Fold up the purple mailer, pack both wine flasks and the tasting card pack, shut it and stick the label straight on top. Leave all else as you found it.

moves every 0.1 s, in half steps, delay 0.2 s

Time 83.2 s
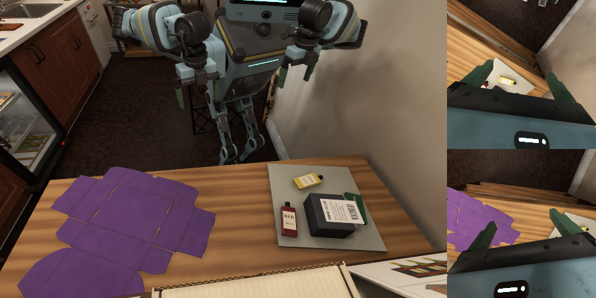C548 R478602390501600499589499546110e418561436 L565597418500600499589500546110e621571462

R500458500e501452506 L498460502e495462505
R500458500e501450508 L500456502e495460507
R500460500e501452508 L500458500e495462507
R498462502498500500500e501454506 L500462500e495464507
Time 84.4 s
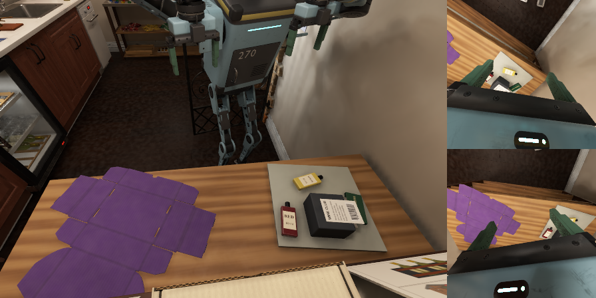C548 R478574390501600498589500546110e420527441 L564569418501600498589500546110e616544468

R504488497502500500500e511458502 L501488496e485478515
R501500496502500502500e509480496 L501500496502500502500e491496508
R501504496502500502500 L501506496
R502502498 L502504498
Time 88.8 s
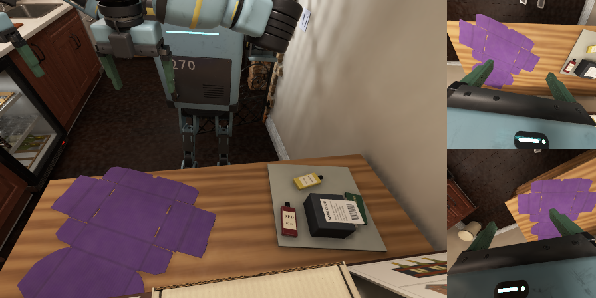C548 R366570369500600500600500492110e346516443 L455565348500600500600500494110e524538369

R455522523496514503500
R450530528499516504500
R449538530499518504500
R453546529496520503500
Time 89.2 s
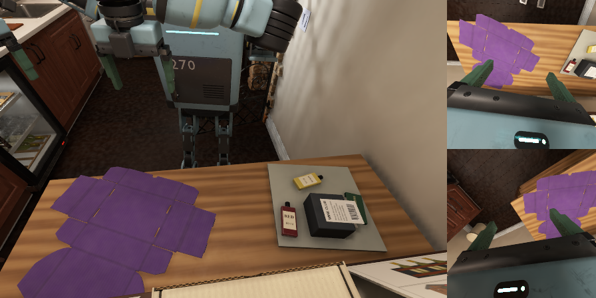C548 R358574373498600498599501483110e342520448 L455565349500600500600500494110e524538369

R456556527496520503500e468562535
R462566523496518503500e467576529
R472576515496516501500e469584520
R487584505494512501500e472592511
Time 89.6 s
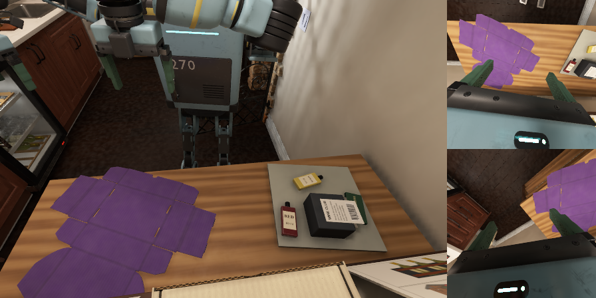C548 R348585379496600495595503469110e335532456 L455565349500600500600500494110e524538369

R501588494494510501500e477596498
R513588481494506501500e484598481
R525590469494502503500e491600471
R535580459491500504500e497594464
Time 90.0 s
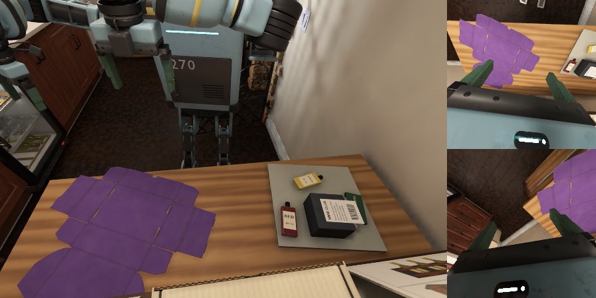C548 R347604379495599491592501461110e329552459 L455565349500600500600500493110e524537369

R547580457492498501500e504588455
R554568451491494504500e510574447
R559556448489492504500e515568448
R564548449489492504500e519562448
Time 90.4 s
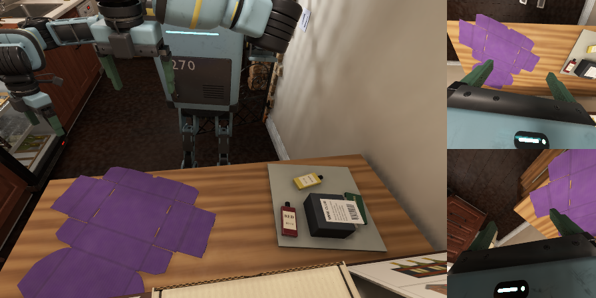C548 R356622370493599485592500462110e328573450 L455565348500600500600500494110e524538369

R566542453489492504500e523556447
R563528458489492504500e521544451
R560522462489492504500e522536457 L500500500
R553516470490492502500e520528464
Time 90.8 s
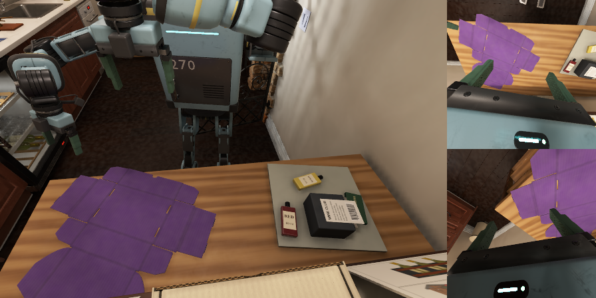C548 R371631358491597476595500467110e332587438 L455565348500600500600500494110e524538369

R544508475492492501500e517518470
R533508482494494501500
R520502488
R509502496498498500500
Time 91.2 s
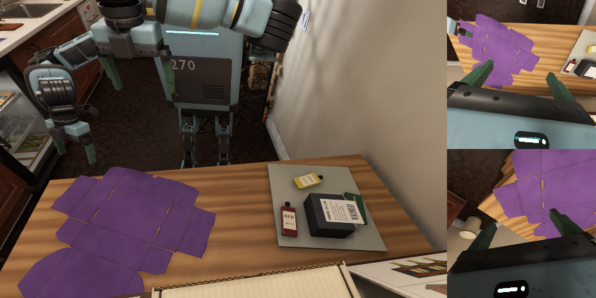C548 R382634352491595469596500473110e337593429 L455565348500600500600500494110e524538369

hold
hold
hold
hold
L496502501500498502500
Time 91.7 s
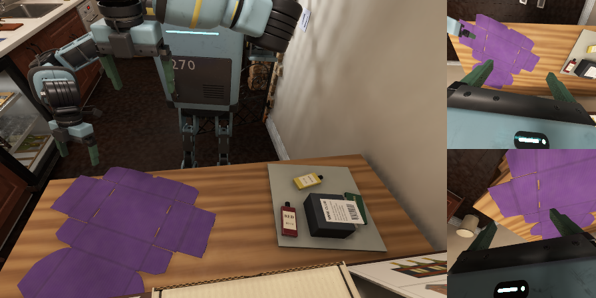C548 R384634351491594467597500474110e338595428 L455565348500600500600500494110e524538369

L493504503503498504500
L487508507505496507500
L481510508506494511500
L476512511508492513500
L470514516511488514500e501510496
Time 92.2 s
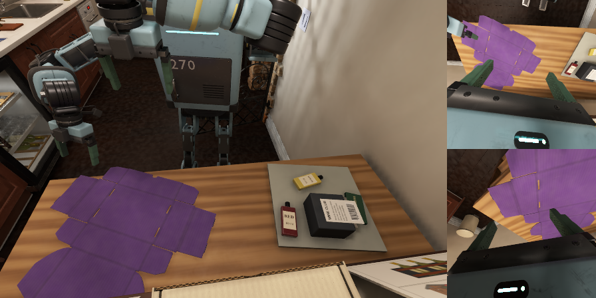C548 R384634351491594467597500474110e338595428 L453566349497600502600503495110e524539369

L465516519513486516500e503512495
L461514520516484519500e503518493
L457514522519482523500e503524493
L454512525521480525500e505526493
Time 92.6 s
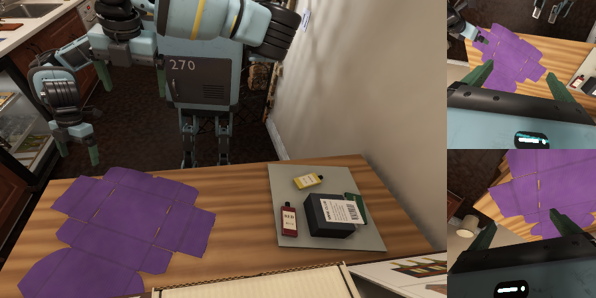C548 R384634351491594467597500474110e338595428 L447569352486599509599514505110e524542368

L451510530527478523500e503528493
L447508532531474525500e502534491
L443498535535472526500e504532491
L445494535542472527500e505536493
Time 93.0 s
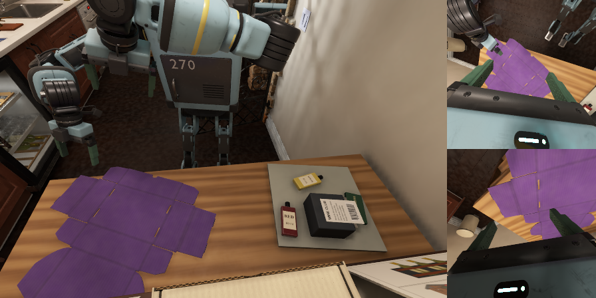C548 R384634351491594467597500474110e338595428 L437572358467592521593528523110e525547366

L445490533546468526500e505540493
L445478533551466525500e505538495
L448476528557466522500e505546493
L450466524563466523500e505548495
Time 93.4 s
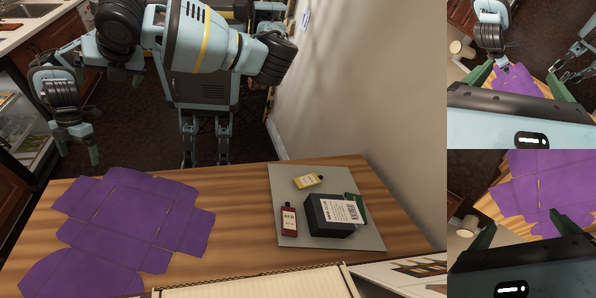C548 R384634351491594467597500474110e338595428 L424571365444574536578534553110e525555365

L455462519569466522500e506548497
L461456509573466519500
L465454498579466518500
L471452487586468516500
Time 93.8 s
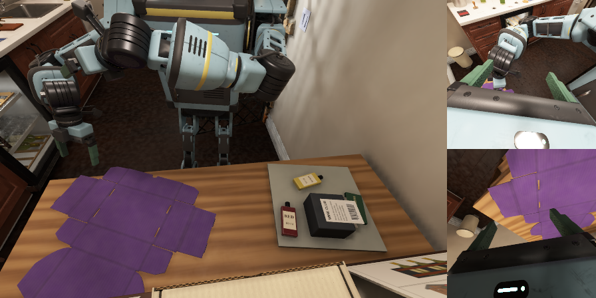C548 R384634351491594467597500474110e338595428 L413564371422543546556511582110e526565364

L479454475590470514500
L485458462594472513500
L493466450598474514500
L499476439603476515500
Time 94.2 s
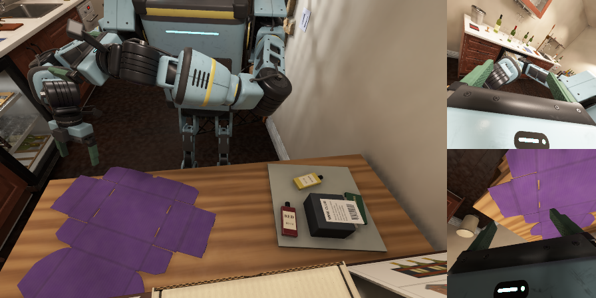C548 R384634351491594467597500474110e338595428 L406554368408504540535460585110e527576364

L507488428605478517500
L513502420605482517500
L521520415609482516500
L525538416609482518500
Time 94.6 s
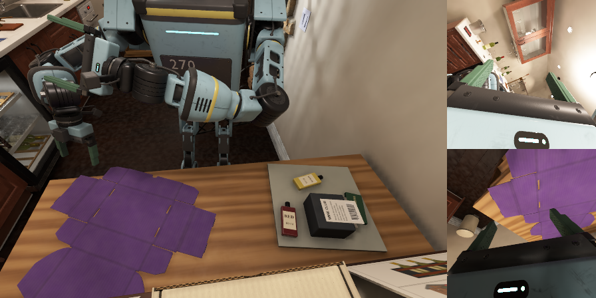C548 R384634351491594467597500474110e338595428 L406549355405472512530413539110e529588366

L529558417610482520500e504560524
L534576420610482522500e505556526
L537590428606482523500e507552525
L542604439604480523500e507550527
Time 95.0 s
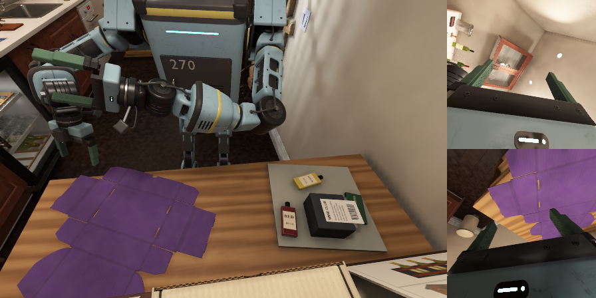C548 R384634351491594467597500474110e338595428 L411557336410467471542416467110e531601371

L543616449599474520500e504548530
L542616462590472514500e497542529
L540616472580474503500e493536526
L536614487574478494500e490532524
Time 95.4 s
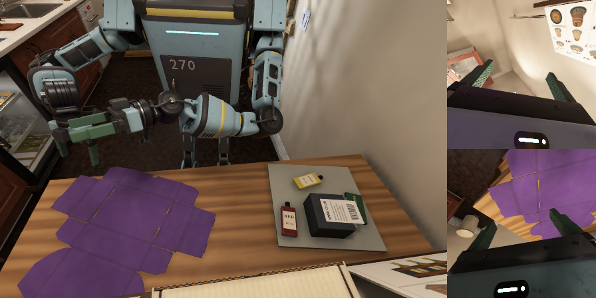C548 R384634351491594467597500474110e338595428 L420579323422490438562470427110e532612377

L534612506569482489500e486530523
L531612527567486487500e486528525
L530610543566490485500e488526525
L529600558564496484500e488524523
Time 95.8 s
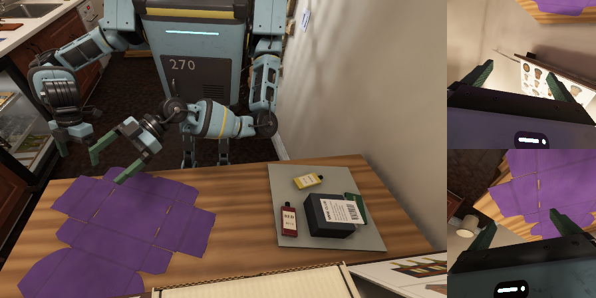C548 R384634351491594467597500474110e338595428 L428605320434530431575511434110e531619382

L527592570562502482500e488524523
L527580580560504483500e486522525
L528566586558508483500e488518525
L529556590554512482500e490518522
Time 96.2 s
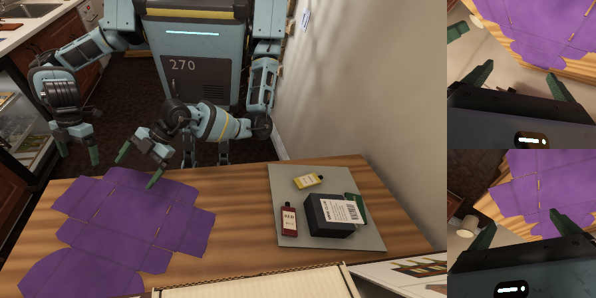C548 R384634351491594467597500474110e338595428 L435628333443567453579531448110e529626388

L529544590550514483500e490518520
L531534588546516485500e490518522
L533522577540516486500e493514520
L541516555532514484500e498506509
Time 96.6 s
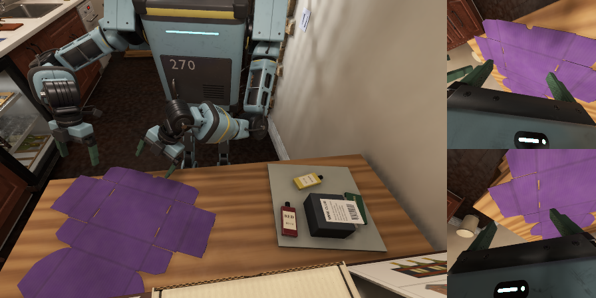C548 R384634351491594467597500474110e338595428 L441640352450586489580541457110e526630393

L555510498510502476500e508490486
L559502434485488472500
L552490407473482475500
L546484408470482479500
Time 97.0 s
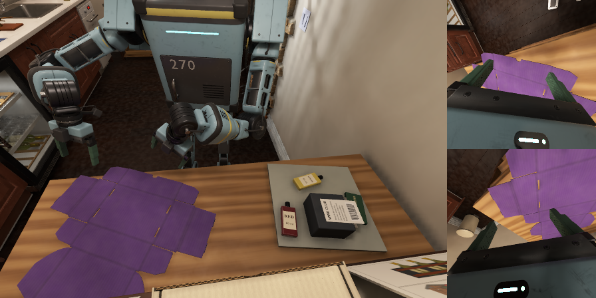C548 R384634351491594467597500474110e338595428 L451644362462592511583539459110e527631395

L541480417470484483500
L539478426475486484500
L535476436477488486500
L531478447480488490500
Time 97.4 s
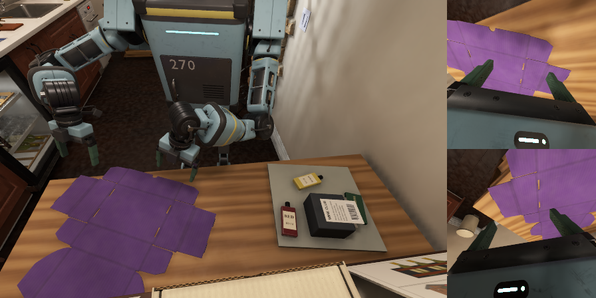C548 R384634351491594467597500474110e338595428 L461641343478597487592516465110e531624387

L526480456484490493500
L520484468489494494500
L514488477491496496500
L508494488495498497500
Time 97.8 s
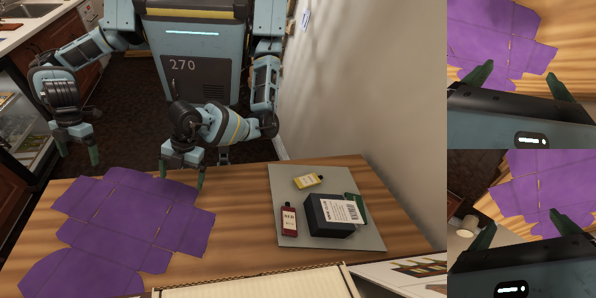C548 R384634351491594467597500474110e338595428 L468636331488595471596504472110e533619382

L503496495498498498500
hold
L500500500
hold
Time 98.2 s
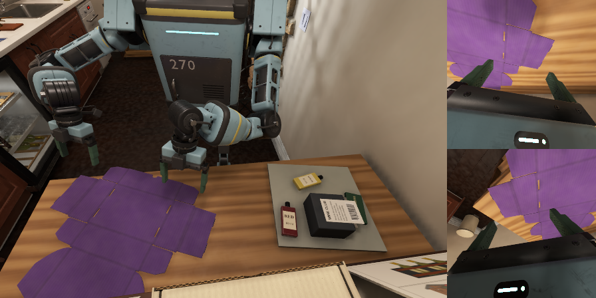C548 R384634351491594467597500474110e338595428 L471634327491594467596500474110e534618381

R500500500500500500460 L500502500500500500460
R497514507504500499460 L505514505504500499460
R495532517510502498460 L510534512510500498460
R493552530515502495460 L516554519515500495460
R493566536519500494460 L521568525519500494460
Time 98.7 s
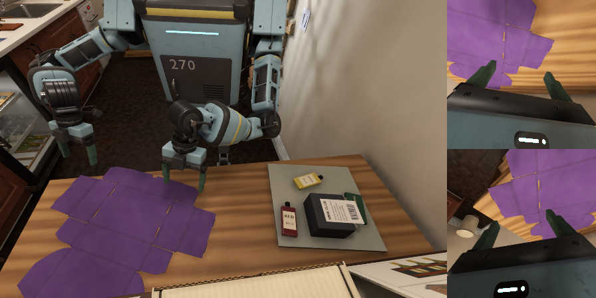C548 R384635352491594468597500474089e338595428 L471635328491594468597500474092e534618381

R491574540519500494460 L524574528521502494460
R492574542521500494460 L524576530521502494460
R489574541521500494469 L524576528521500494466
R491574540521500494500 L526576528521500494500
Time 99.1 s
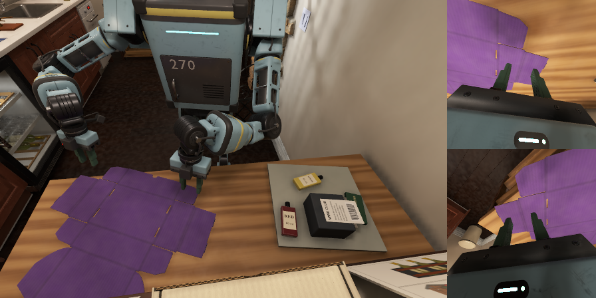C548 R382649359495598481596500473031e338597432 L475649333495598481596500473034e536623385

R494560534517500495500 L521562523517500495500
R495544525513500495500 L514544518514500497500
R496524513 L506524511508500499500
R499508504
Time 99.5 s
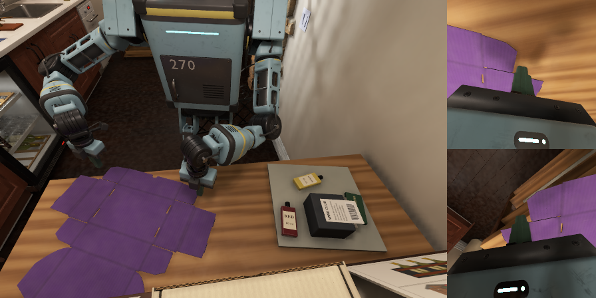C548 R380665368499600497596500474000e338600435 L481665339499600496596500473000e538627390

hold
hold
R504510499 L498510500
R508522499 L496518501
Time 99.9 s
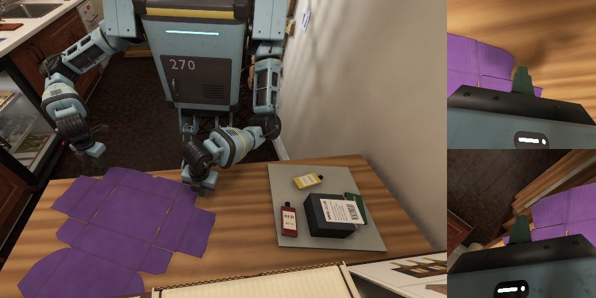C548 R380668369500600499596500474000e338601435 L481668340500600500596500473000e538628390

R508528500502500502500 L496522501
R508524499 L494520499
R510516498 L492512501
R512506498 L489504504
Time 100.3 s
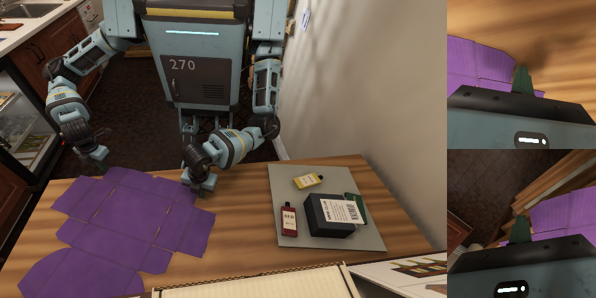C548 R381672369500600500596500473000e340603434 L481672340500600500596500473000e538629391

R512500498e502500491 L487502505
R511500496 L487502505
L488502502
hold
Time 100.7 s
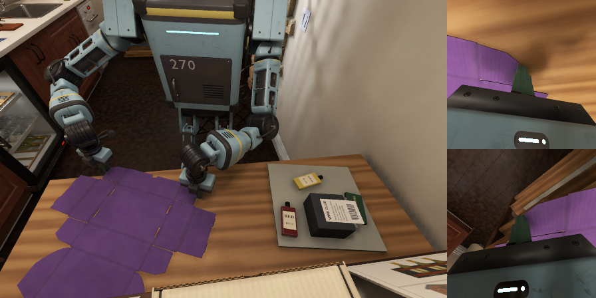C548 R383674369499600501596501473000e341605433 L479673341501600500596499474000e536629391

hold
R510500500499496496500 L493500520501496504500
R513500502499490496500 L501500540501490504500
R517500505499484496500 L510500563501486504500
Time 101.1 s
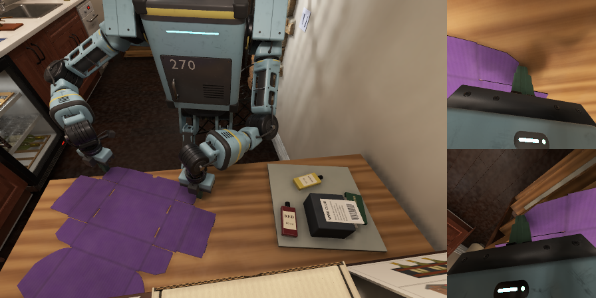C548 R383674369498600501596502474000e341605432 L479673341501600499597499474000e536629391

R522500506499480496500 L515498579501482504500
R523502506499478496500 L514498585502478502500
R525502503499476496500 L512498583502478502500e530528549
R527502503499476496500 L511498581501478504500e540518537
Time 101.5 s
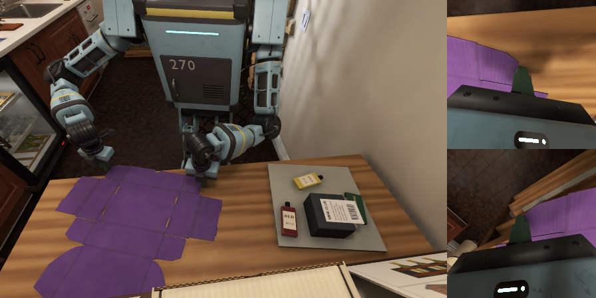C548 R385674370498600501599502485000e341605433 L483673355501600499599499486000e541635399

R529502503499478496500 L509498580501478504500e546508528
R533502502501478496500 L509498580501478504500e544502520
R533502502501478496500 L506498576501480504500e544498516
R529502503501482496500 L501500561501484506500e534496508
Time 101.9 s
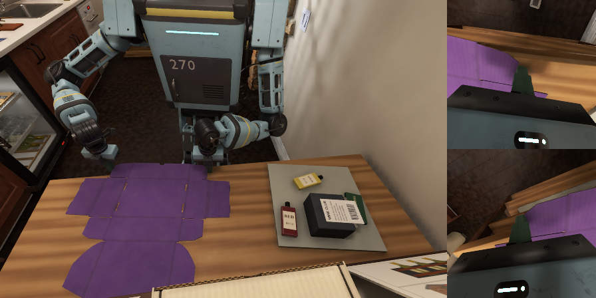C548 R388674371498600500600502502000e341605432 L487673372502600499600498503000e550639407

R523500502501486496500 L498498545501488506500e527494501
R508494499 L509496527e531486492
R493482493499496494500 L520492508e539476482
R486464470 L524474477e537462458
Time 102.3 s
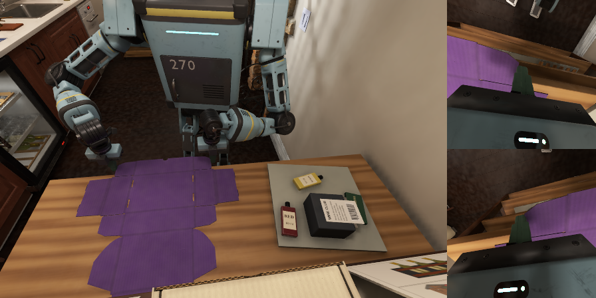C548 R391674371498600501599502514000e343606430 L490673384501600500599499514000e558638409

R494456446 L521458449e529448438
R505470420 L518470421502500500500e523434427
R512490402 L516492403e514438436
R515500397 L517500395e502458455
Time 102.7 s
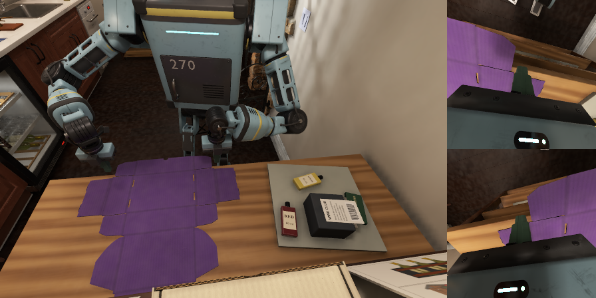C548 R389666362500600500599500515000e343604427 L494667377500600500599500514000e566630401

R515500395 L515500397e491472465
R515500397 L513500398e484476468
R513500398498502500500 L515500395e480474467
R514504400 L514504400
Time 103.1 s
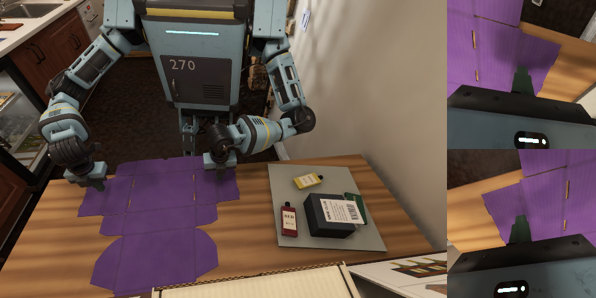C548 R393666339500600501599500515000e354607411 L498666354500600501599500515000e566620389

R513508404 L513508408
R509510419 L512510422
R507512440 L509512441
R504510467 L504510469
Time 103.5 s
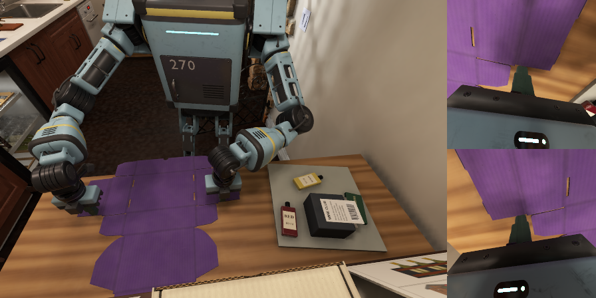C548 R396666318500600501599500514000e371605394 L501667333500600501599500515000e561615382

R500504488 L500504490
hold
hold
hold
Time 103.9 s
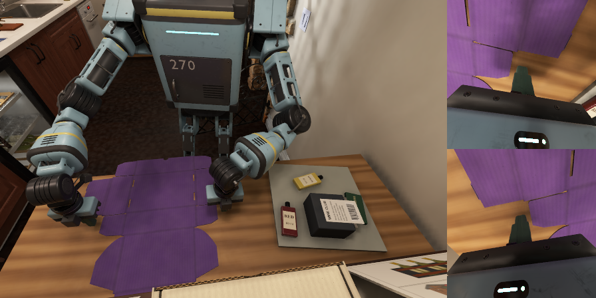C548 R397668312500600500599500514000e380602387 L502669326500600500599500515000e557613380

hold
R502512500 L498508498
R504522497 L493518495
R506526497 L491522496
R507522497 L491520496
